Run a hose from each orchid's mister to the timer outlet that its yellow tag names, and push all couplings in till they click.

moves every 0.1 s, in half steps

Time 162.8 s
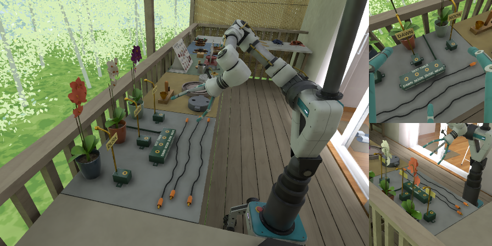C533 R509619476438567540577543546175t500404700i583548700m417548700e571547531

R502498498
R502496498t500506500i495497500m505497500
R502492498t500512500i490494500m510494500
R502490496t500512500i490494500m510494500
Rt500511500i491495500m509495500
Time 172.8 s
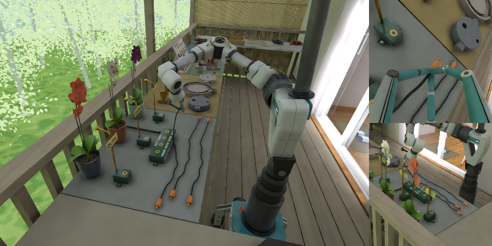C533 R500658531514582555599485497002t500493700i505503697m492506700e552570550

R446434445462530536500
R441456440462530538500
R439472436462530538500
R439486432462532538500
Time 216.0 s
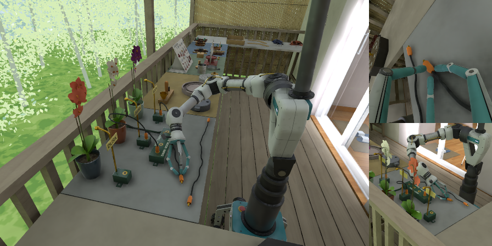C533 R502688427513560421490580559019t500484699i514508699m486508699e551625549

R502512498t500504501i497498501m503498501
R502508498t500503501i497498501m503498501
R502506498t500505500m504498500
Rt500507499i495498500m505498500
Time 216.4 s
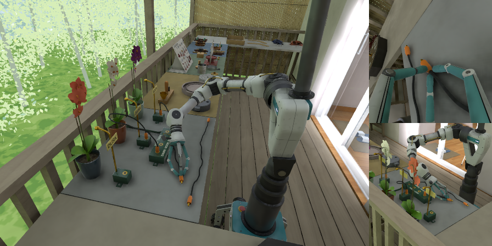C533 R502689427513560421490580559012t500486700i511505699m490505700e551626549

R502504498i495498500m505498500
R502504498502500500500t500507499i495498500m505498500
Rt500503499i494497499m506497499
R504502498t500503499i494497499m507497499
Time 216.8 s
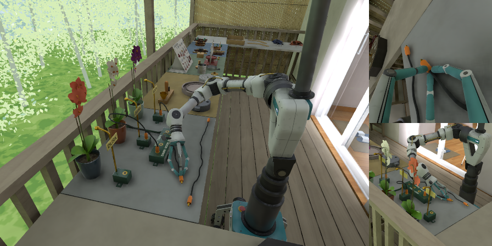C533 R502689427513560421490580559008t500486701i508504700m492504700e551626549

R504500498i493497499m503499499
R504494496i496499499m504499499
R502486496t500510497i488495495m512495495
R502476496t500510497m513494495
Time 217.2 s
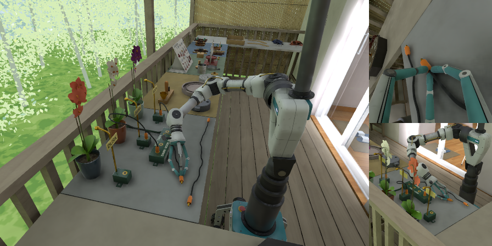C533 R503689427513560421490580559006t500488700i507503701m492503701e551626549

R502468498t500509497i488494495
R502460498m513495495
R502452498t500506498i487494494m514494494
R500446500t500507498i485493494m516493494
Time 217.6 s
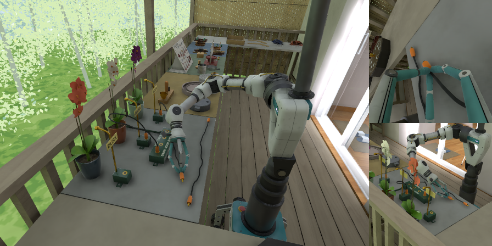C533 R502683427513560421490580559003t500493699i508502701m492502701e551623550

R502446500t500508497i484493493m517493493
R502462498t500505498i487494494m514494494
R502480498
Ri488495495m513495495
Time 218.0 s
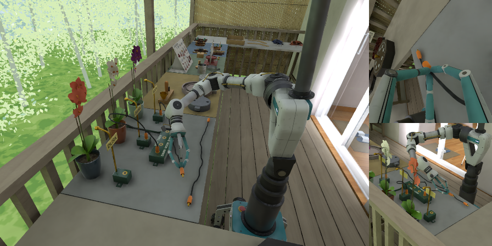C533 R502676427513560421490580560002t500493698i508502700m492502700e551620551

R502496498i487495495
Ri487494495m514494495
R502496498i487495495m513495495
R498488502504498502500
R495476507509496505500
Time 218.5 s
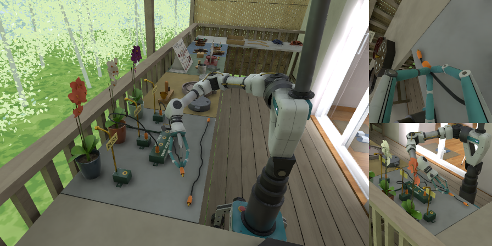C533 R503675427513561422490579560002t500493698i508502701m492502701e551619551

R489454513517492510500e482438498
R484434520526488515500e475414495
R479410528536484518500
R476400535541482522500
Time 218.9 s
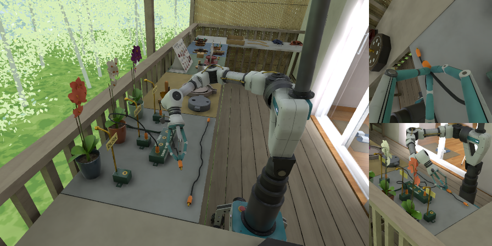C533 R500666432513572431480570569002t500493698i508502701m492502701e547606550

R472400539545480523500
R472408543547480523500
R469428548549480523500
R465448552549478525500e484400459
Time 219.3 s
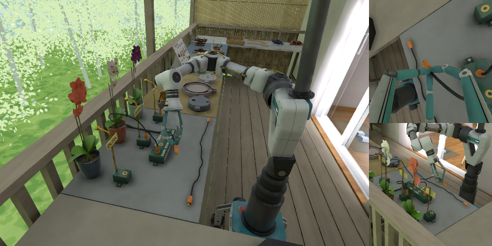C533 R495653440509587451464548580002t500493698i508502701m492502701e542586545

R464470556551476527500e488414461
R462484558553476529500m513494495e490426461
R462496560553476529500i487494495m514494495e490438461
R462502560553476529500e492442459
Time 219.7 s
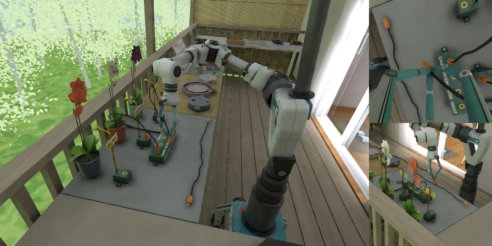C533 R487649454497599484446511583002t500493698i508502701m492502701e540571538

R462512560553476529500t500506498i486494494m515494494
R466520556551478527500
R471532549547480525500
R476542541540482520500
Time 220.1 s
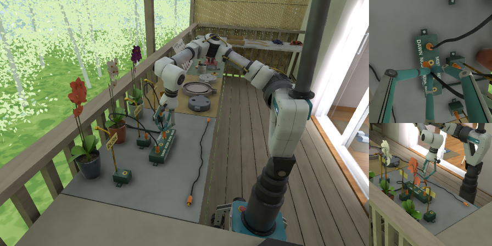C533 R480651465483598510436481575002t500493698i508502701m493502701e538564531

R483546528528488515500i484493494m516493494
R490542517517492510500
R497532506509496505500
R500522502t500507498
